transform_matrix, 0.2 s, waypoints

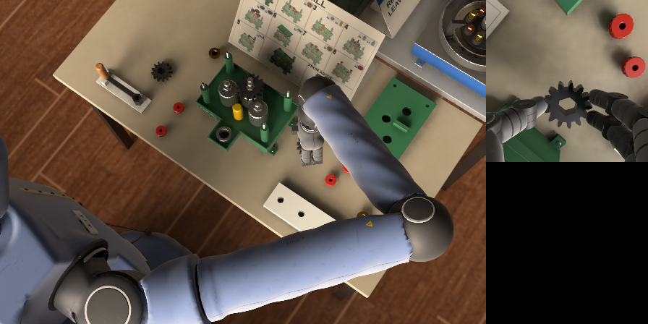R 686 -269 821, 0 1 -100, -73 -68 0, 52, tips 0 -37 176, 15 37 178, -15 37 178. Base. Camera 196 -504 2509, 19 20 -96, 59 -81 -5
matrix: 0.684 -0.729 -0.002 0.686 -0.729 -0.684 0.005 -0.269 -0.005 -0.002 -1.000 0.821; gripper: 0.052; thumb: 0.000 -0.037 0.176; index: 0.015 0.037 0.178; middle: -0.015 0.037 0.178
base: 0.000 0.000 0.000

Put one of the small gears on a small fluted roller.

matrix: 0.684 -0.729 -0.005 0.682 -0.729 -0.684 0.005 -0.261 -0.007 0.001 -1.000 0.871; gripper: 0.037; thumb: 0.000 -0.017 0.171; index: 0.015 0.021 0.174; middle: -0.015 0.020 0.174
